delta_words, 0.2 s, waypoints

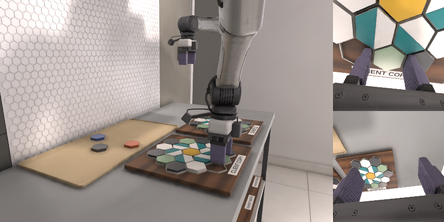R 100 44 1195, 0 100 0, 47 0 88, 94. L 151 271 623, 0 100 0, 47 0 88, 56. Base. Camera 309, 0 23 97, 100 0 0

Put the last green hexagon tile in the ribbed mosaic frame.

L right 0 open 1 B500500500
